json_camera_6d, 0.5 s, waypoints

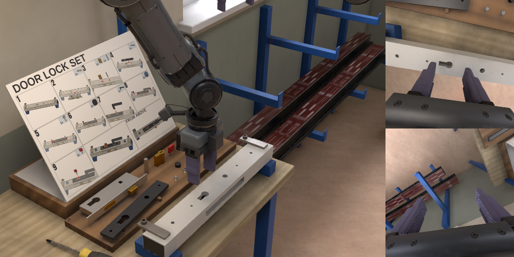R 126 -366 1557, 0 86 52, -83 29 -47, 94. L 20 97 1200, 0 86 52, 58 -42 69, 52. Base. Camera 1719, 0 -86 -52
{"right": {"position": [0.126, -0.366, 1.557], "rotation": [0.552, 0.430, -0.714, -0.834, 0.289, -0.470], "gripper": 0.094}, "left": {"position": [0.020, 0.097, 1.200], "rotation": [-0.813, -0.299, 0.500, 0.583, -0.423, 0.694], "gripper": 0.052}, "base": [0.000, 0.000, 0.000]}

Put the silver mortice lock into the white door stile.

{"right": {"position": [0.126, -0.366, 1.556], "rotation": [0.552, 0.430, -0.714, -0.834, 0.289, -0.470], "gripper": 0.094}, "left": {"position": [-0.137, 0.121, 1.279], "rotation": [-0.814, -0.298, 0.498, 0.580, -0.424, 0.695], "gripper": 0.038}, "base": [0.000, 0.000, 0.000]}
